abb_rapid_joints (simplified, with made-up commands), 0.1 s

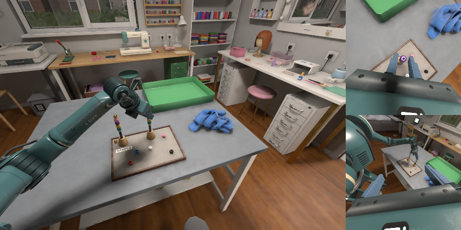R joints 24 66 30 122 -43 88 -44, 295 -256 433, 21 90 -38, 93 -6 37, 110. L joints 50 36 -40 98 -130 82 16, 587 187 148, 51 -22 -83, -40 -92 0, 27. Torso joints 382. Base. Camera 116 12 524, 79 11 -61, 14 -99 0
T_ROB_R: MoveAbsJ [23.8,65.5,30.3,121.6,-42.9,88.0,-43.9], v10, fine, tool0;
T_ROB_R: g_MoveTo 110.0;
T_ROB_L: MoveAbsJ [50.3,35.9,-39.5,97.6,-130.3,82.0,15.5], v10, fine, tool0;
T_ROB_L: g_MoveTo 26.8;
Set_torso [382.1];
Set_base [0.0,0.0,0.0];

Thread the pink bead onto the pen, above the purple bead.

T_ROB_R: MoveAbsJ [23.9,65.6,30.2,121.5,-42.8,88.0,-43.9], v10, fine, tool0;
T_ROB_L: MoveAbsJ [47.8,38.4,-37.3,103.6,-130.0,84.2,18.4], v300, fine, tool0;
